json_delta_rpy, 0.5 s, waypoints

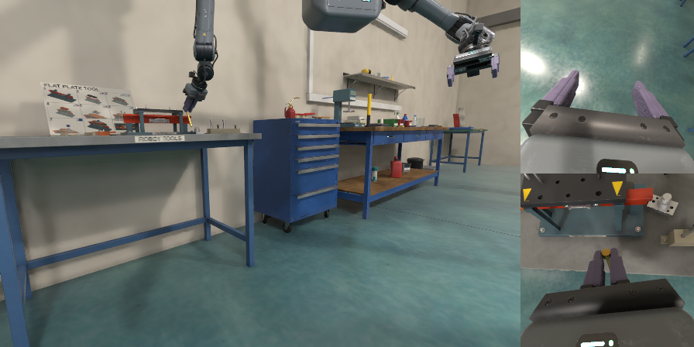R -144 -704 981, -51 -44 -74, -66 75 1, 14. L 478 187 1028, 53 -59 -62, -80 -59 -12, 94. Base. Camera 1167 -605 869, -97 19 -16, 19 98 -1

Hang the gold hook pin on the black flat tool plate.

{"right": {"position": {"x": -58.3, "y": -126.9, "z": 96.7}, "rotation": {"roll": -15.6, "pitch": 16.2, "yaw": -2.9}, "grip": 0.00}, "left": {"position": {"x": 0.0, "y": 0.1, "z": 0.1}}, "base": {"forward": 0.0, "left": -0.1, "turn_left": 0.0}}
